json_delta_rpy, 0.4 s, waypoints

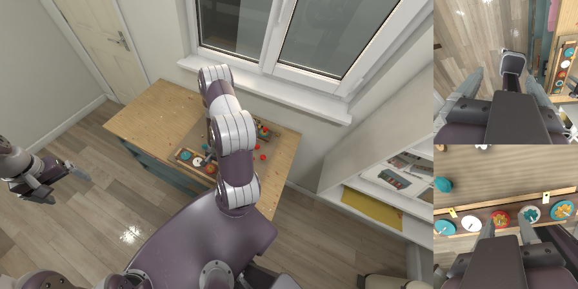R 280 -306 101, 1 0 -100, -95 -32 0, 52. L 415 178 394, 0 0 -100, 0 -100 0, 94. Base. Head -43 57. Camera -6 -47 885, 40 -37 -84, -68 -73 0

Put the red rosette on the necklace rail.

{"right": {"position": {"x": -69.6, "y": -143.2, "z": 9.4}, "rotation": {"roll": 0.0, "pitch": 0.2, "yaw": 7.8}}, "left": {"position": {"x": -0.2, "y": -1.1, "z": 0.3}, "rotation": {"roll": 0.0, "pitch": -0.1, "yaw": 0.0}}}
